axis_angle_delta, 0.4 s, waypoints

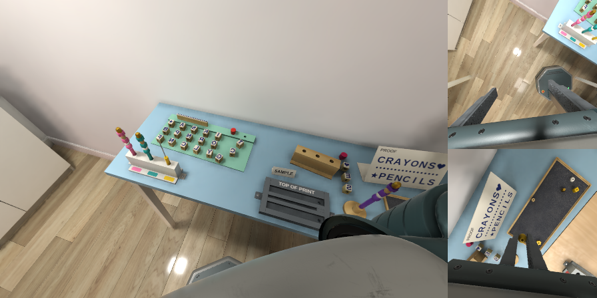R 110 -722 210, 0 -1 -100, -98 18 0, 20. L 424 456 390, 0 0 -100, 0 -100 0, 128. Base. Camera 121 -26 652, 57 -21 -80, -35 -94 0

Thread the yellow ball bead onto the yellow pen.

right position: 10.3 9.2 4.8; rotation: 0.04 -0.01 1.00 11.0; gripper: 1.5
left position: 0.0 0.0 -0.1; rotation: -0.94 -0.19 -0.29 0.1
base: 0.0 0.0 0.0
